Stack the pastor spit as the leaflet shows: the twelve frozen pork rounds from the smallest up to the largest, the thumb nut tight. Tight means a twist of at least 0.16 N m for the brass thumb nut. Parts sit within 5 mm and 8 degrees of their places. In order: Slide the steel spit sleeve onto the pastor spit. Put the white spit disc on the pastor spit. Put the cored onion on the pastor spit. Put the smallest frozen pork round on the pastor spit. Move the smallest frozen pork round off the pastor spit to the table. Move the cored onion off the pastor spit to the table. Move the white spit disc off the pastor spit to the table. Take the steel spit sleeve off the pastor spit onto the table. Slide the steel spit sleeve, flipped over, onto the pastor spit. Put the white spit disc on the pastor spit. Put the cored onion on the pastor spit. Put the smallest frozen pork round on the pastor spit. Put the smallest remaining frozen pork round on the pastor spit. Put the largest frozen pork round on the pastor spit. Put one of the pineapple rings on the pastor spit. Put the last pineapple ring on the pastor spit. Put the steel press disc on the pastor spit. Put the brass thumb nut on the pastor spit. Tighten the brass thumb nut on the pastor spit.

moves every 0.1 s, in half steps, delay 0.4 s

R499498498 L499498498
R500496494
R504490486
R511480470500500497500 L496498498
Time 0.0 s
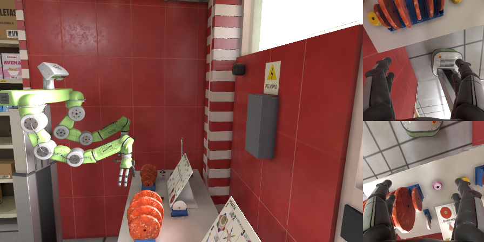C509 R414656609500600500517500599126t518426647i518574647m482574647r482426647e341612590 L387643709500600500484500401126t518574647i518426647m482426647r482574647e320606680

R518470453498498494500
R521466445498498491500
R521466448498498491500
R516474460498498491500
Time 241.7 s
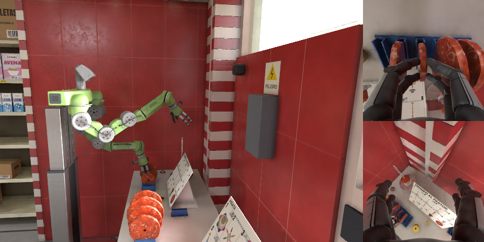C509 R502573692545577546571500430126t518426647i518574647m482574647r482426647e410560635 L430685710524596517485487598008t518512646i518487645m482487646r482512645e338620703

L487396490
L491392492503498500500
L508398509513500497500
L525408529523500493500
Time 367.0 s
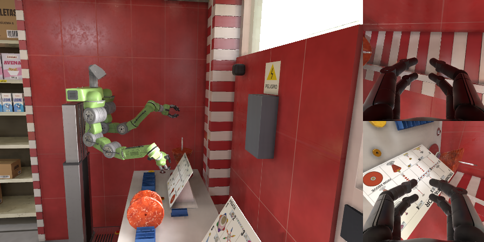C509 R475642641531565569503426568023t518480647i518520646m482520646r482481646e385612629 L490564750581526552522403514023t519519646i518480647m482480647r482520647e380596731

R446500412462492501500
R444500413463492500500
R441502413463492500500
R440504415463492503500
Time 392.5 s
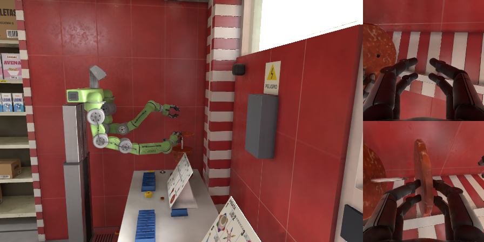C509 R496614741539484591492401486008t518490644i518514647m482513646r482490644e399612658 L490565750581526552522403514023t519519646i518480647m482480647r482520647e381597731

hold
hold
R496494498
R495494497504500499500
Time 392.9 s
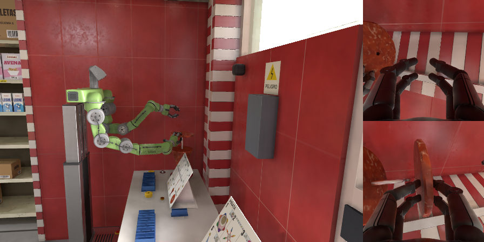C509 R496615742539483590493402484008t518490644i518514647m482513646r482489644e399613659 L490564750581526552522403514023t519519646i518480647m482480647r482520647e381597731

Rt500527485i500454464
hold
R496494498
hold
R496498498503500497500
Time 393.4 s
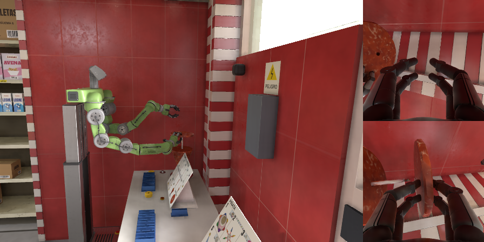C509 R496614742539482590493402484008t518490644i518514647m482513646r482489644e399613659 L490564750581526552522403514023t519519646i518480647m482480647r482520647e381597731

R497504500
R497508500505500496500
R497510500506500495500i500454463m500455465r500539475
R497512500506500495500
R497510500
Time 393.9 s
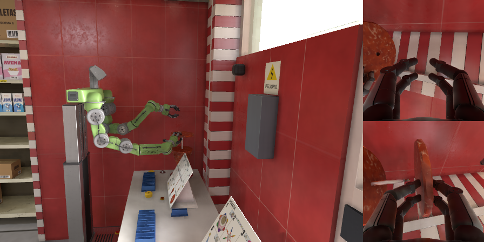C509 R496615741539482590492402483008t518490645i518514647m482513646r482489644e399613658 L490564750581526552522403514023t519519646i518480647m482480647r482520647e381597731

R496510498
R496510498
R496508498
R496510498
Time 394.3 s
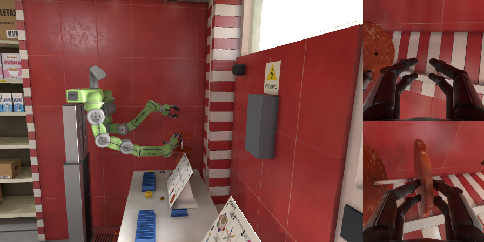C509 R496618742539479590490402481008t518490645i518513647m482513646r482489644e400614659 L490564750581526552522403514023t519519646i518480647m482480647r482520647e381597731

R496510501t500526485i500454462m500455464r500538476
R497506500
hold
R496496498
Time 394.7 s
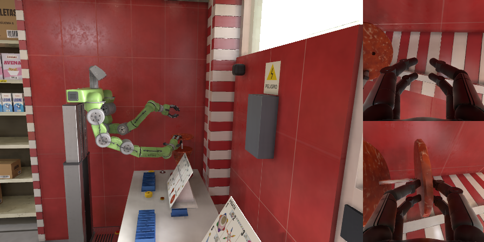C509 R496621742539479590490402481008t518490645i518513647m482513646r482489644e401615659 L490564750581526552522403514023t519519646i518480647m482480647r482520647e381597731

hold
hold
hold
R497500500
R497506500
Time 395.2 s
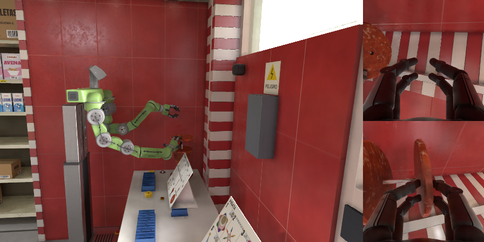C509 R496623742539479590490402481008t518490645i518513647m482513646r482489644e401616659 L490564750581526552522403514023t519519646i518480647m482480647r482520647e381597731

R496514498
R496520498500500500500t500520490i500462473m500463475r500530484
R495522497495500504500t500507497i500485493m500486494r500511496
R493520495490500506500t500499500i500501500m500501500r500500501
R493514492482500507500t500499500i500501500r500499500
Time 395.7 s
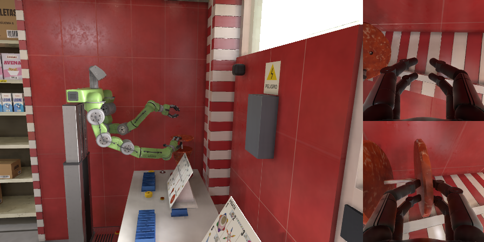C509 R496624742539479590490402481008t518490645i518513647m482513646r482489644e401616660 L490564750581526552522403514023t519519646i518480647m482480647r482520647e381597731

R492508491477500510500t500499500i500501499m500501499r500499500
R492506491472500511500t500499499i500501499m500501499r500500499
R494506490471500512500m500502500
R495508491469500513500t500497500i500502500m500503500r500499499
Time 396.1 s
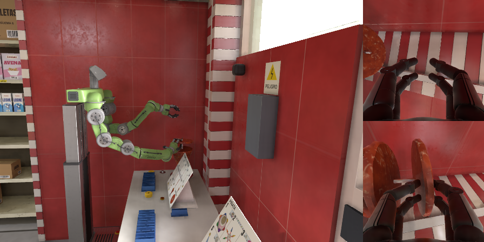C509 R496629742539483590492402484010t518489645i518514647m482514647r482489645e401616659 L490565750581526552522403514023t519519646i518480647m482480647r482520647e381597731

R495510494468500515500t500497500i500503500m500503500r500499499
R495508494468500515500t500494501i500504500m500504500r500497500
R495510494466500513500t500494501r500497500
R495514491469500513500t500496501r500497500
